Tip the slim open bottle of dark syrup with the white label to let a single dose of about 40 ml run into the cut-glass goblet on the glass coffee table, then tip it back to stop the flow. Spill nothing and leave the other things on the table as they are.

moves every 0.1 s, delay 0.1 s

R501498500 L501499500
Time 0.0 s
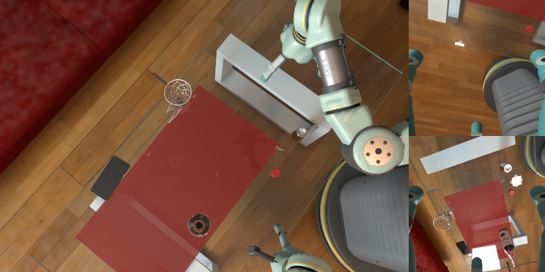C580 R553734343500600500509500400142t500418647i571541647m429541647e581689279 L547750219500600500491500600142t500582647i571459647m429459647e592680166

R501500500 L501500500
R501503500e500507501 L501504500e499506502
R501509500e500513501 L502509500e499512502
R501515499e500519501 L502515499e500519502
R501520499e500523501 L501520499e500523502
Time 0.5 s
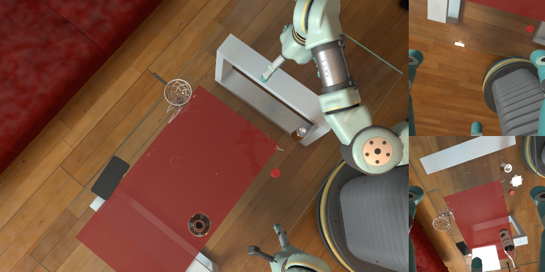C580 R553736343500600500509500400142t500418647i571541647m429541647e581690279 L547751219500600500491500600142t500582647i571459647m429459647e591682166

R501526499e501528501 L501526499e500527502
R501527500e501530501 L501527500e499528503
R501526500e500529501 L501526500e499528503
R501526500e500529501 L501526500e499528503
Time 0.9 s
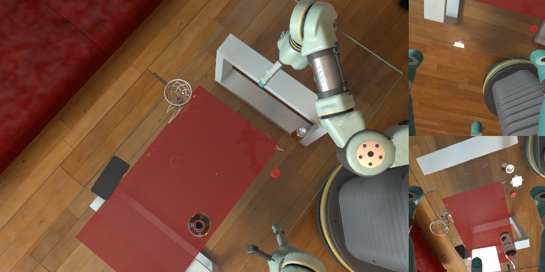C580 R553744342500600500510500400142t500418647i571541647m429541647e581699279 L547760219500600500491500600142t500582647i571459647m429459647e592690166

R502526500e500529501 L501526500e499529502
R501526500e500530501 L501527500e499529502
R501526500e500530501 L501527500e499530502
R501526500e500530501 L501527500e500530502
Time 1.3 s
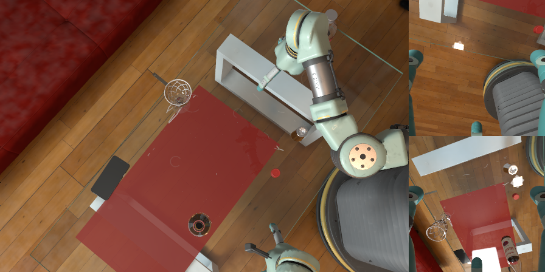C580 R553754343500600500509500400142t500418647i571541647m429541647e581708279 L547770219500600500491500600142t500582647i571459647m429459647e591700166

R501526500e500530501 L501526500e500530502
R501526500e500530501 L501526499e500529502
R501526500e500530501 L501526499e500529502
R501526499e500530501 L501526499e500529502
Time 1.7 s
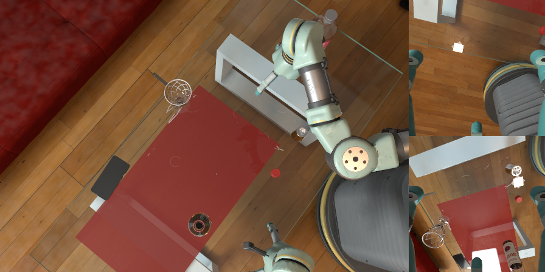C580 R553764343500600500509500400142t500418647i571541647m429541647e581718280 L547780219500600500491500600142t500582647i571459647m429459647e591710166

R501526499e500529501 L501526500e500529502
R501525499e500528501 L501526500e500528502
R501523500e500526501 L501523500e499526502
R501523500e500527501 L501523500e499526502
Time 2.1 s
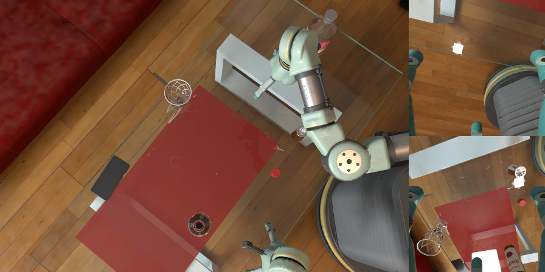C580 R553774342500600500509500400142t500418647i571541647m429541647e581728279 L547789219500600500491500600142t500582647i571459647m429459647e592719166

R501525500e500528501 L501524500e500528502
R501524500e500528501 L501525500e500527502
R501524500e500527501 L501524500e500527502
R501523500e500526501 L501523500e500526502
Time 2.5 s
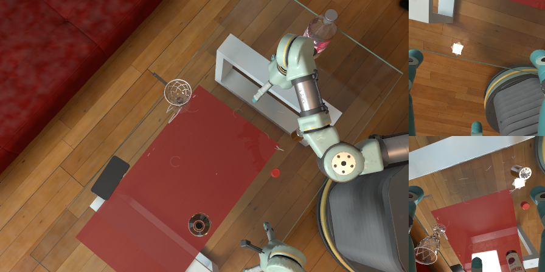C580 R553783343500600500509500400142t500418647i571541647m429541647e581737280 L547798219500600500491500600142t500582647i571459647m429459647e591728166

R501520500e500524501 L501520500e500524501
R501515500e499520501 L501516499e500521501
R501509500 L501510499
hold
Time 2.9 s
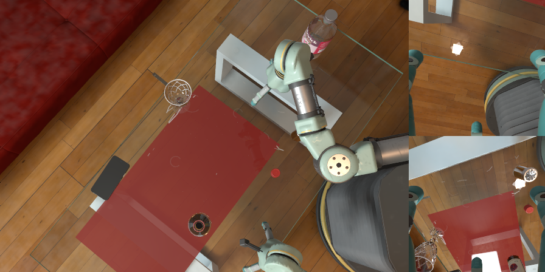C580 R553790343500600500510500400142t500418647i571541647m429541647e581745280 L547806219500600500491500600142t500582647i571459647m429459647e591736166

hold
hold
hold
hold
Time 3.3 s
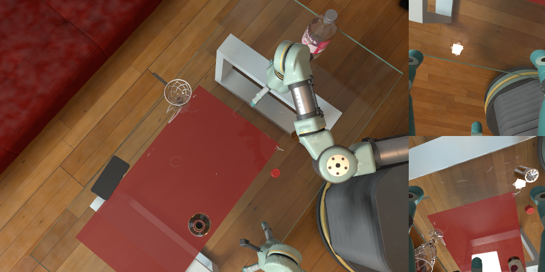C580 R553791343500600500509500400142t500418647i571541647m429541647e581746280 L547807219500600500491500600142t500582647i571459647m429459647e591737166

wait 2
Re499488497
Re498476496
R501499499e498465495
Re499464496
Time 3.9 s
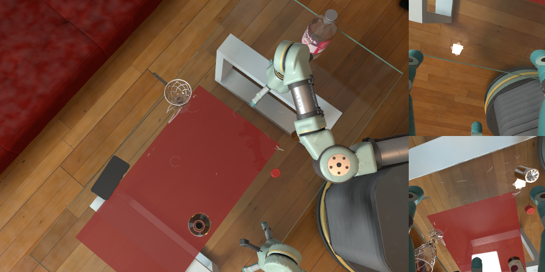C580 R553792343500600500509500400142t500418647i571541647m429541647e581742279 L547807219500600500491500600142t500582647i571459647m429459647e591738166

Re500462499
Re501464500
Re502462503
Re502462507
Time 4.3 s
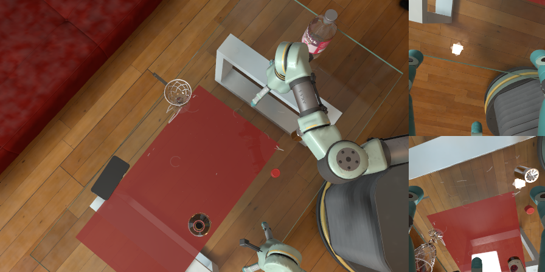C580 R554792343500600500510500400142t500418647i571541647m429541647e580729278 L547807219500600500491500600142t500582647i571459647m429459647e591738166

Re503463509
R500499497500499501500e503471508
R498500493499499502500e503482503
R497502488498498504500e503490498
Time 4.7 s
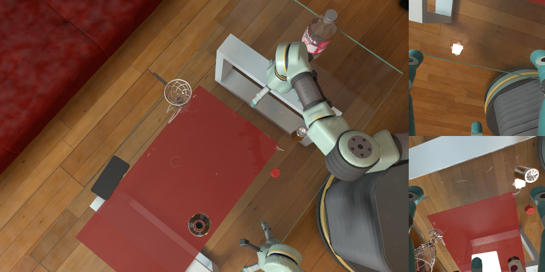C580 R553792342500600500510500400142t500418647i571541647m429541647e582715280 L547807219500600500491500600142t500582647i571459647m429459647e591738166

R495504482497497507500
R492506476495495510500
R490508470494493512500
R488510464493492514500
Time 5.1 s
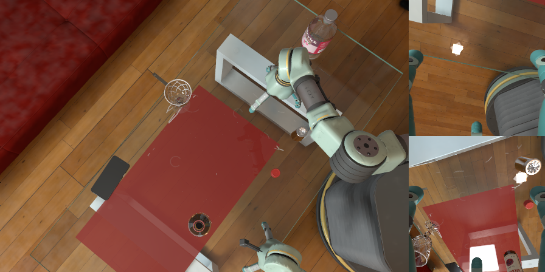C580 R551793337493600496513497401142t500418647i571541647m429541647e583712278 L547807219500600500491500600142t500582647i571459647m429459647e591738166

R486511459492491516500
R485512457491491517500
R484512456491491517500
R485513456491491517500
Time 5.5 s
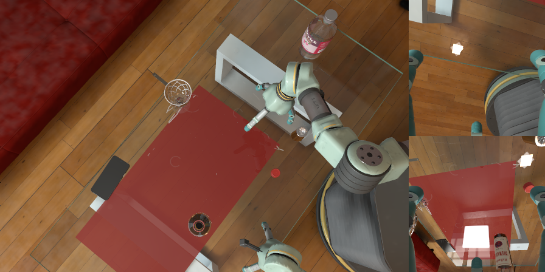C580 R545797323476596486525492403142t500418647i571541647m429541647e585712272 L547807219500600500491500600142t500582647i571459647m429459647e591738166

R485513455491490517500e502506490
R485513456491490518500
R484512456491490518500
R484513456490491518500
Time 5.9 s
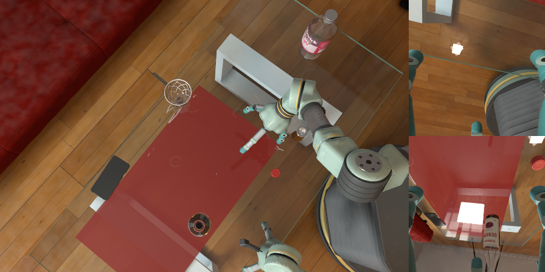C580 R539802307459587472538488408142t500418647i571541647m429541647e586713268 L547807219500600500491500600142t500582647i571459647m429459647e591738166

R484513456490491517500
R484514456491491517500
R484514456491490518500e498523496
R484514456491490518500e497526499
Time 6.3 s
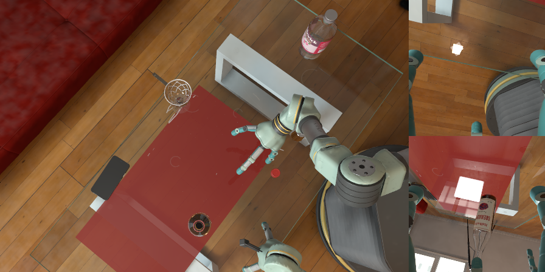C580 R532807292446573458550488415142t500418647i571541647m429541647e585719266 L547807219500600500491500600142t500582647i571459647m429459647e591738166

R483513457490491518500e498530498
R483513457491491518500e499536496
R484514456491491517500
R485512458491491517500
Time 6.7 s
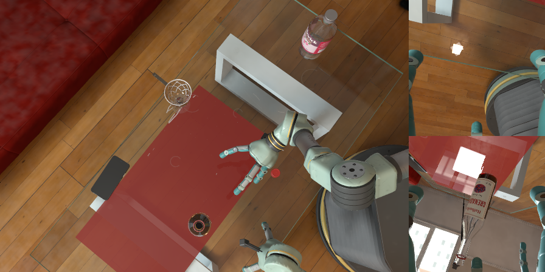C580 R526812276438555444562491422142t500418647i571541647m429541647e585729264 L547807219500600500491500600142t500582647i571459647m429459647e591738166

R486512461492492515500
R488510468493493513500
R490508474494494511500
R493505481496496508500
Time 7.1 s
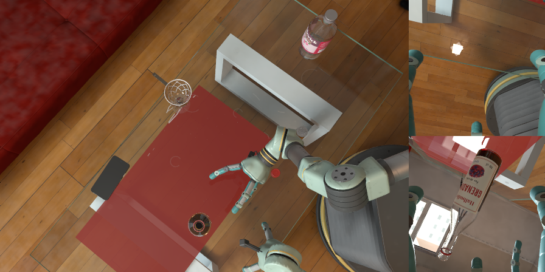C580 R520816261436538433571497430142t500418647i571541647m429541647e585740264 L547807219500600500491500600142t500582647i571459647m429459647e592738166

R495503486497497506500
R497501492
hold
hold
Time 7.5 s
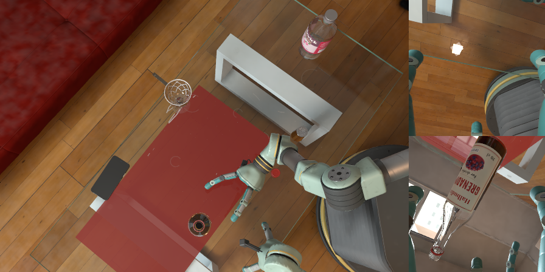C580 R517817256436530429575500433142t500418647i571541647m429541647e586745264 L547807219500600500491500600142t500582647i571459647m429459647e591738166

hold
hold
R501498500
R502497500
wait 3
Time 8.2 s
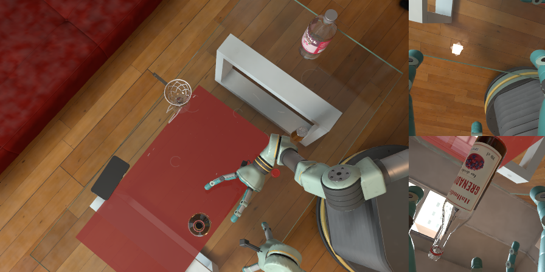C580 R518817255436529429574500433142t500418647i571541647m429541647e586745264 L547807219500600500491500600142t500582647i571459647m429459647e591738166

R498500498499501501500
R495501494499502501500
R490505488499504501500
R486507482498506502500
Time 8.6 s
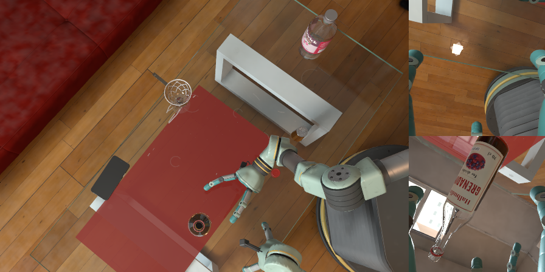C580 R516818254435528430574500432142t500418647i571541647m429541647e586746264 L547807219500600500491500600142t500582647i571459647m429459647e591738166

R481510477498508502500
R478512473498509503500
R475512471498509503500
R476512472498509502500
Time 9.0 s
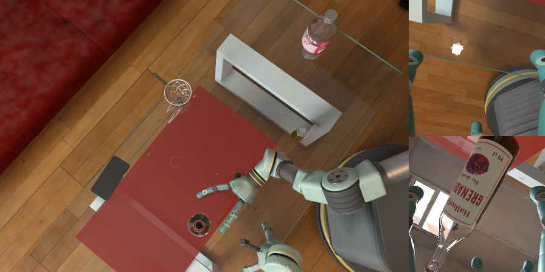C580 R509821246428525435567501426142t500418647i571541647m429541647e587749263 L547807219500600500491500600142t500582647i571459647m429459647e591738166

R477509475498508502500
R479508479498507501500
R480506483499505501500
R481505487
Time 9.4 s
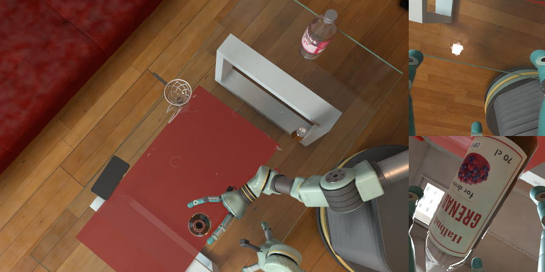C580 R500825238422522441560500420142t500418647i571541647m429541647e588756263 L547807219500600500491500600142t500582647i571459647m429459647e591738166

R482503489500502501500
R483503489
R484503489
R486502491500501500500
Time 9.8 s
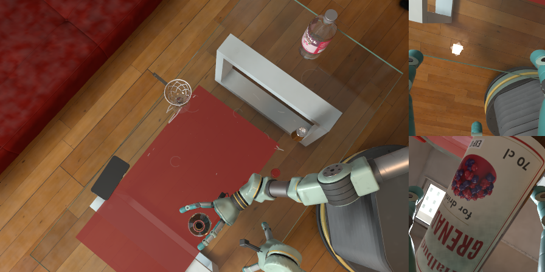C580 R493827234421521443559500419142t500418647i571541647m429541647e589763267 L547807219500600500491500600142t500582647i571459647m429459647e591738166

R490500494e504525512
R494499497
R498499498
hold
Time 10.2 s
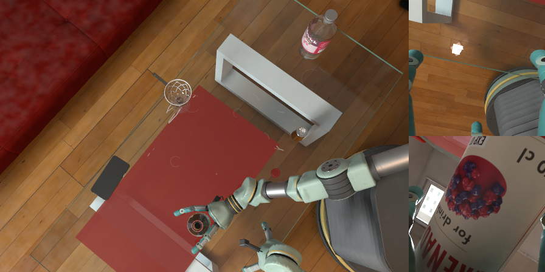C580 R489828231420521443558500419142t500418647i571541647m429541646e590770272 L547807219500600500491500600142t500582647i571459647m429459647e591738166

hold
Rt500504500i497498500m504497500
Rt500512500i490494500m511494500
Rt500512500i490494500m510494500
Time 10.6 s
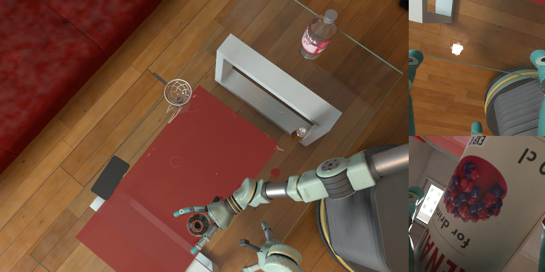C580 R489829231420521443558500418142t500421647i568539647m432540647e591772272 L547807219500600500491500600142t500582647i571459647m429459647e591738166

R502497501499500500500t500509500i491495500m510494500
Rt500506500i491495500m510494500
Rt500505500i491495500m510494500
R502497500500500500500t500505500i491495500m510494500
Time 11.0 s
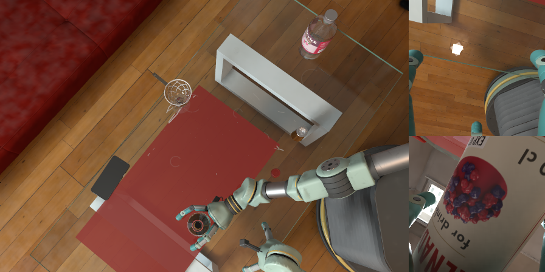C580 R489829231420520443558500418113t500434647i556532647m446532647e591772272 L547807219500600500491500600142t500582647i571459647m429459647e591738166

Rt500507500i491495500m510493500
Rt500508500i491495500m510493500
R502498501t500508499i490494499m510493500
Rt500508499i490494499m510494500
